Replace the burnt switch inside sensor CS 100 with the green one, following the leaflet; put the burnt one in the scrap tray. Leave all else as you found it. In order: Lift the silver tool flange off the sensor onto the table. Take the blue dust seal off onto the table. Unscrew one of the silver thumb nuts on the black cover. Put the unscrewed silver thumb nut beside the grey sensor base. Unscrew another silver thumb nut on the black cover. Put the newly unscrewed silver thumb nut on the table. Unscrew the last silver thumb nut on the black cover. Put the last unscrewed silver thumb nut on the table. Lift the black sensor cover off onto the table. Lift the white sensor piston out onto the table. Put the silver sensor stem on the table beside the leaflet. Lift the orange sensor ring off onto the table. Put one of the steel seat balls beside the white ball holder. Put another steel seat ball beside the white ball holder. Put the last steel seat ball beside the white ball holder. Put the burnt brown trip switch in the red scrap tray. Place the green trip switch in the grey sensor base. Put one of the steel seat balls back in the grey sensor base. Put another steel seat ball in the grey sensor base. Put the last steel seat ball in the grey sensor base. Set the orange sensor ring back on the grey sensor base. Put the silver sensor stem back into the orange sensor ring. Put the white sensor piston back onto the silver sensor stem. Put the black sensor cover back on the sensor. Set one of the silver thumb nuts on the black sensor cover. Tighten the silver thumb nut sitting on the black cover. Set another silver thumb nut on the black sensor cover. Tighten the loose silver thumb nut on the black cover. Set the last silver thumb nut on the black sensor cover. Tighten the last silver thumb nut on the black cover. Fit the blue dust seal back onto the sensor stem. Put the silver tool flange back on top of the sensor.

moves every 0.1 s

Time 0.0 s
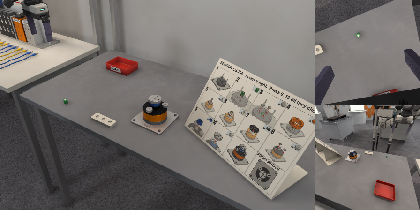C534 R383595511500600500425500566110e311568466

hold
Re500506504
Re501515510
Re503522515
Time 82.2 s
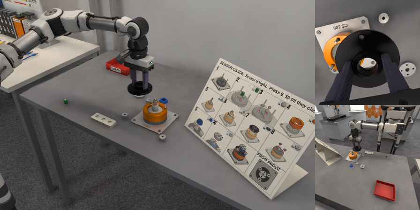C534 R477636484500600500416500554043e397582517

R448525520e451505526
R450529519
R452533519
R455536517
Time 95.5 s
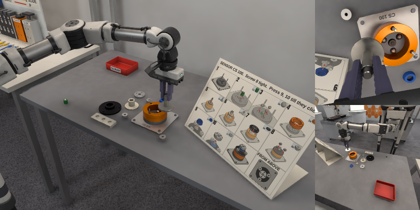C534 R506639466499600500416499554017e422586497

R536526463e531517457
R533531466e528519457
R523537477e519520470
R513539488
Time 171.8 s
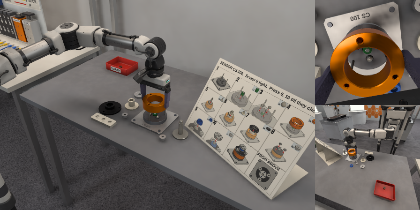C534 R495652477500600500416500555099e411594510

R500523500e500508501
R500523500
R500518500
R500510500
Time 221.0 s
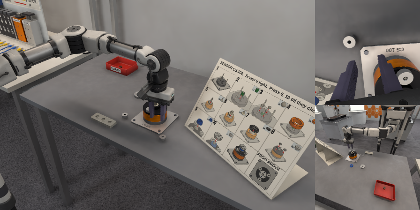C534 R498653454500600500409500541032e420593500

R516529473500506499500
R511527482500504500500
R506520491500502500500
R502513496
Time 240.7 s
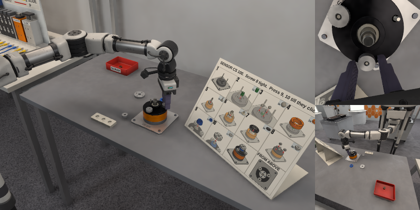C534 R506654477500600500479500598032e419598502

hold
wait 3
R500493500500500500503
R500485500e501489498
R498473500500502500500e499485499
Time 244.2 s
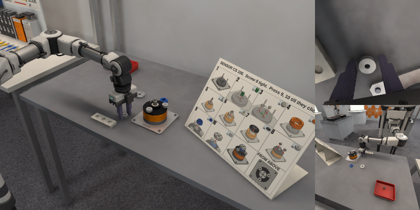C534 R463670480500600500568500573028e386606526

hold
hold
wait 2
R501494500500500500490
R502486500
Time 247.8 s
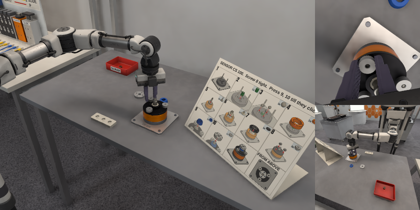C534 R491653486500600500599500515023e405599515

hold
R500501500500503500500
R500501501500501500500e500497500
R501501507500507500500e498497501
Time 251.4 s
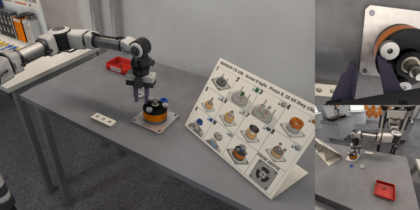C534 R481654484499600499597501476031e398600520

R511500528
R504500518
R495500506
R487500485
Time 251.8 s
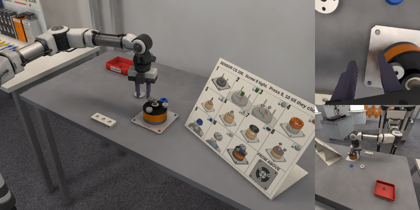C534 R482654493500600500597500477032e396600521

R489500468
R499501470e508496495
R508500486e511495493
R508500507
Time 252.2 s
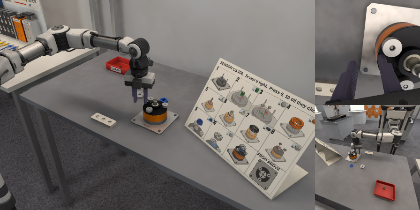C534 R480654483500600500597500477032e398599520

R504500519
R506500526
R510500526
R504500517
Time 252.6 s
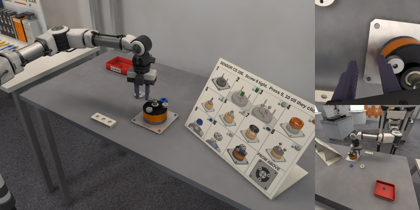C534 R482654490499600500597501477031e397600520

R495500506
R488500485
R489499468e502498499
R499500470e508495495
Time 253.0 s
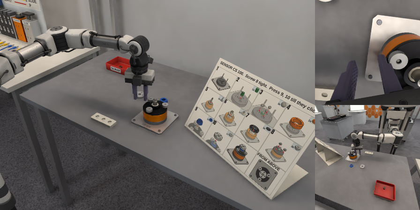C534 R479654487500600500597500477032e396600521

R508500486e510498494
R508501507e505500497
R504500519
R505500527
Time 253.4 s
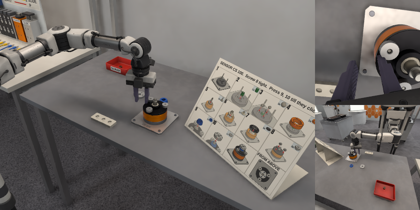C534 R481654484499600499597500477031e398600520

R510500527
R504500517
R495500505
R488500485
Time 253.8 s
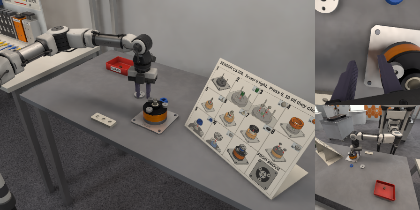C534 R482654493500600500597500477032e396600521

R489500469e502498499
R499500470e508496495
R508500486
R508501506
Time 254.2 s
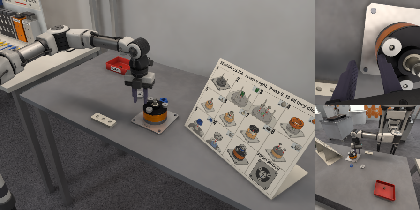C534 R481654483500600500597500477032e398599520

R504500519
R505500527
R510500527
R505500518
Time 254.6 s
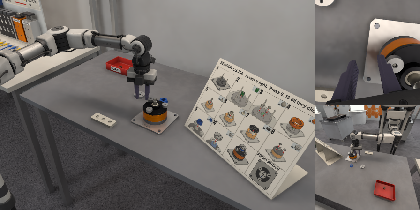C534 R482654491499600500597501477031e397600520

R495500505
R488500485e493498504
R488500468e500497500
R493500472
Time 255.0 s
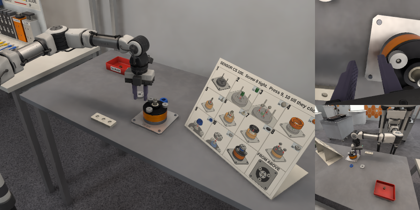C534 R479654487500600500597500477032e396600521

hold
hold
hold
hold
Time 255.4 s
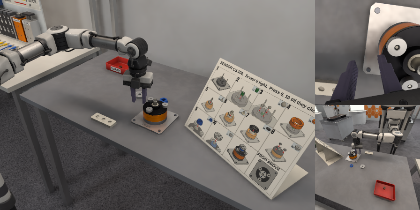C534 R479654484500600500597500477032e396600521

R506500498
R511500499
R509500507
R504500518
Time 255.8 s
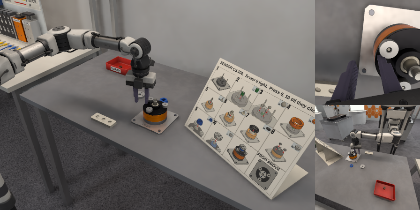C534 R481654483500600500597500477032e399600519

R506500526
R510500528
R504500518e496495502
R495499507e491497505
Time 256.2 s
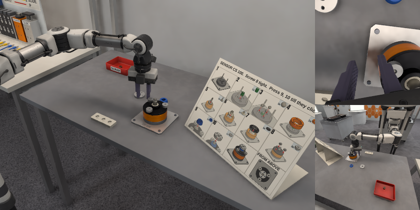C534 R483654493499600499597500477032e397600520

R489499489e492497504
R490499475
R498501477
R506500491
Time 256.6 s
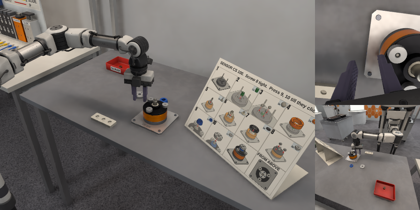C534 R479654487500600500597500477032e396600521

R510500511
R508500524
R504500523
R496500509
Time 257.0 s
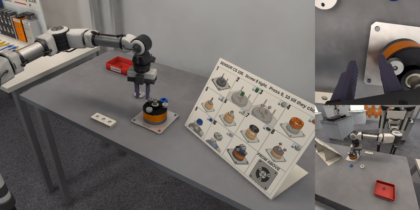C534 R482654492500600500597500477032e397600521

R491500489
R492500477e502497499
R499500480
R506500492
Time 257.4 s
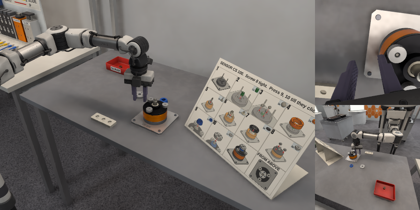C534 R479654487500600500597500477032e396600521

R510500511
R509500525
R504500523
R496500508
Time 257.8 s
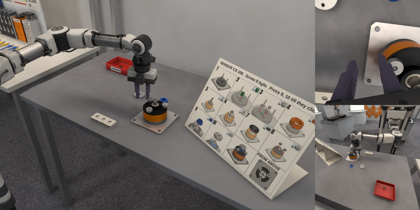C534 R482654492500600500597500477032e397600521

R491500489e494496503
R492500477
R499500480
R506500492
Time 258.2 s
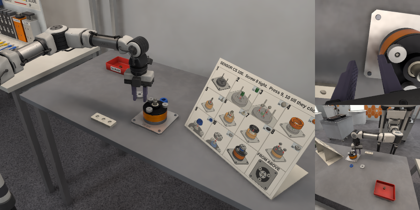C534 R479654487500600500597500477032e396599521

R510500512
R508500525
R504500525
R500500520502495499500
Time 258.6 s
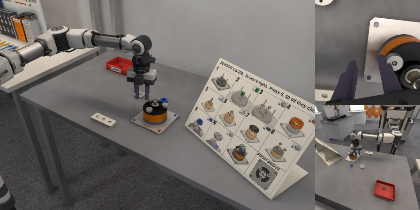C534 R482654491499600499597500477032e397600521

R503501505501487499500
R511499501501474500500e507495495
R517500499500458500500e514494491
R516501496500445500500e514496491
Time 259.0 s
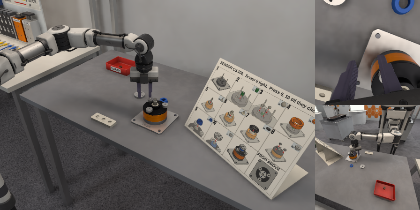C534 R484654493500600500600500501032e399599519

R511500488500439500500e512498492
R507499483500440500500e511499493
R505500485500450500500e509498494
R505500491500462500468e505498496
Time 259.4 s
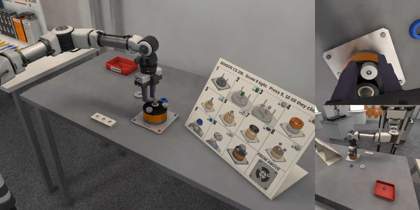C534 R489654487500600500563500578032e403598516

R503500496500479500500
R501500499500492500500
R500500500
hold
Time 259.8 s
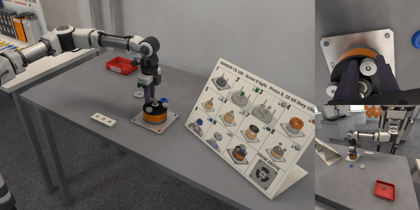C534 R490654487500600500547500588025e404598516

R500500500500500500500
R500500500500501500500
R500500500500509500500
R500500501500517500500
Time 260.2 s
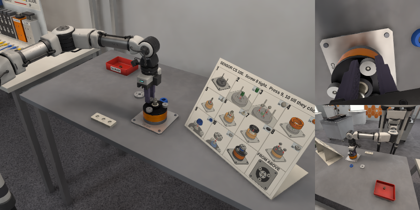C534 R490654487500600500553500585024e404598516

R500500501500524500500
R500500501500525500500e500500500
R500500500500518500500
R500500500500509500500
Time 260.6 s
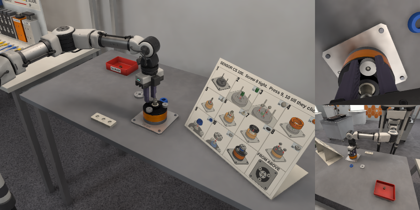C534 R490654487500600500573500568024e404599516

hold
hold
R500500500500501500514
R500500500500501500508
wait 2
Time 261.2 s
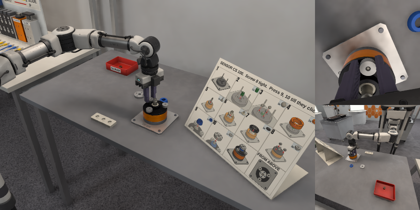C534 R490654487500600500574500567030e404599516

hold
hold
hold
hold
R500492500500500500520
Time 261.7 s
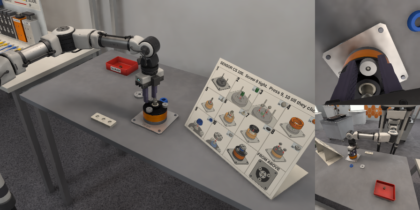C534 R490654487500600500574500567032e404599516

R500485501500497500500
R504483507500484500500
R509488515500468500500e505492496
R514497522500453500500e506494495
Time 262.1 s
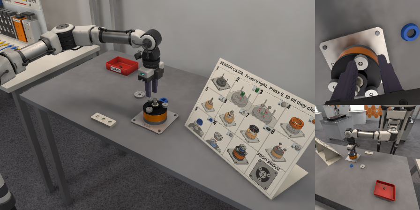C534 R492648491500600500552500586039e405596515

R517505525500444500500e507499494
R517512526500440500500e510504493
R517515527500439500500e512505492
R517519527500439500500e513507491
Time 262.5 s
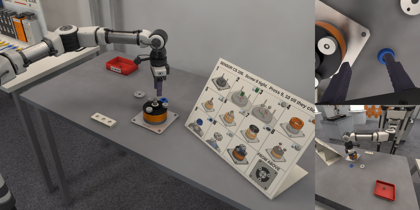C534 R498652500500600500482500598052e409597512

R517521526500440500500
R514525523500448500500
R512525518501459500500
R507521510501476500500
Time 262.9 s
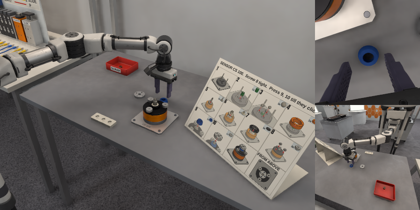C534 R504662509500600499421500562052e414602508

R503514504
R500507501500498499500
hold
hold
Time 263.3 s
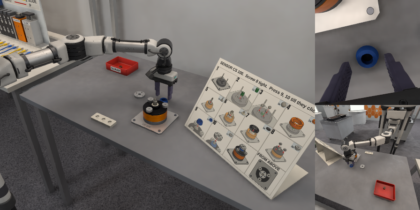C534 R505665510500600500416500554052e414604508

hold
R500505500
R500510500
R500514500
R500512500
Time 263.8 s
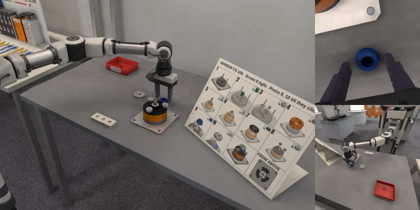C534 R505669510500600500416500554052e414606508

R500509500
R500505500
Re502495498
hold
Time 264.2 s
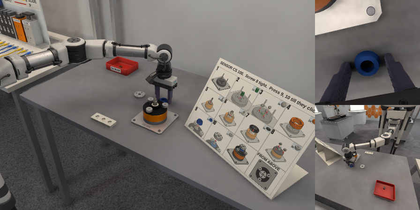C534 R505671510500600500416500554052e414607508

hold
R500500500500500500460
R500500500500500500460
R500500500500500500460
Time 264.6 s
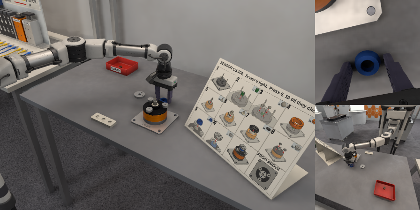C534 R505671510500600500416500554042e414607508

R500500500500500500460
R500500500500500500462
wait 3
R500493499
R499484497
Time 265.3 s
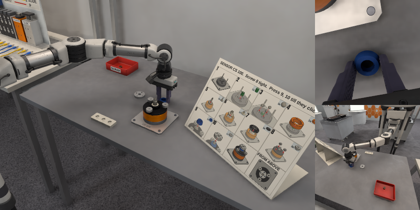C534 R505670510500600500416500554037e414606508

R498471492
R496462485e495478503
R493456475e495472503
R490456466
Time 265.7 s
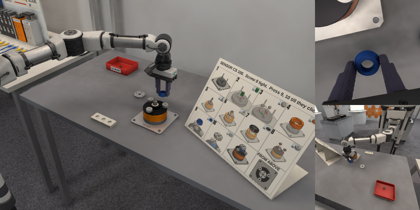C534 R504659506501600500416501554037e412598509

R488460459
R487464455
R486470452e498482498
R486477452e501483496
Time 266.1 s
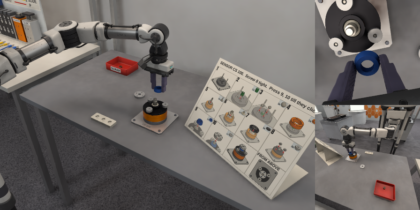C534 R498642487501600500416500554037e410590509

R490497464e501495498
R494516479
R498523493
R499516498
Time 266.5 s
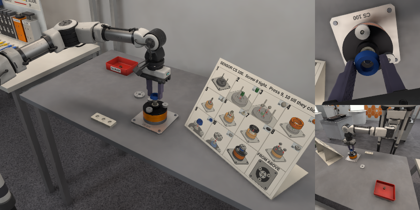C534 R495645477500600500416500554037e411591509

R500507500
hold
hold
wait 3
R500501501
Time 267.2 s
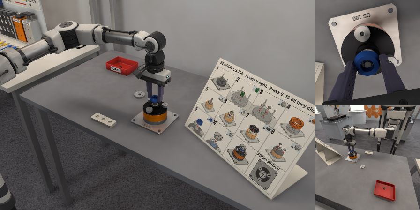C534 R495646477500600500416500554037e411592509

R500502501
R500505501
R500506500
R500506500
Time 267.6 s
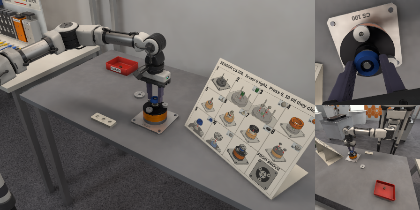C534 R495648477500600500416500554037e411593510

R500506500
R500506500
R500506500
R500506500
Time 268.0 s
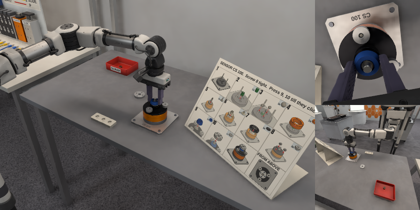C534 R495650477500600500416500554037e411594510

R500506500
R500506500
hold
hold
R500500500
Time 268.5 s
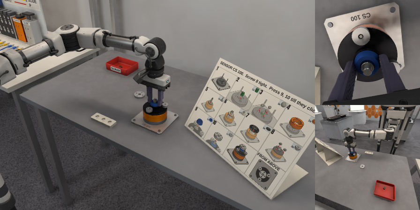C534 R495652477500600500416500554037e411595510

hold
hold
hold
R500500500500500500515
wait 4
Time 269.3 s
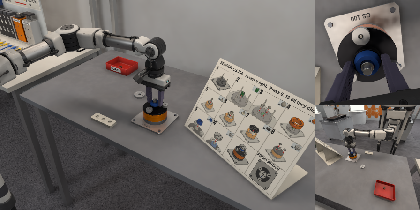C534 R495652477500600500416500554050e411595510

hold
hold
hold
R500495500
R500488501500500500514
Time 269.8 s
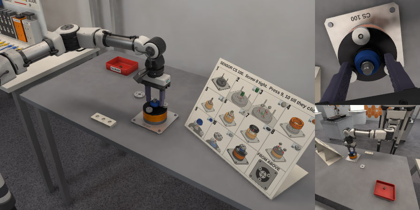C534 R495651477500600500416500554052e411595510

R498479507
R494475515
R487484530e483492513
R482498542e475497519
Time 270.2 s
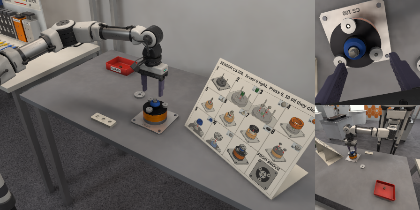C534 R492643485500600500416500554066e407591512

R480511549e473504521
R480516549e472508520
R480519548e474510518
R480521547e475510516
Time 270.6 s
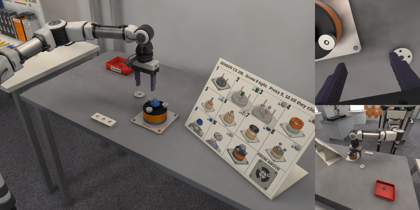C534 R484649505500600500416500554066e396594520

R481524545
R482528542
R486529534
R491528524
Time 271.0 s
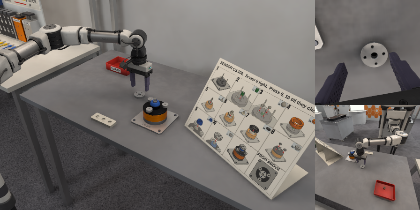C534 R477660520500600499416501554066e387600525

R495521512
R498513505501500500500
R500506500
hold
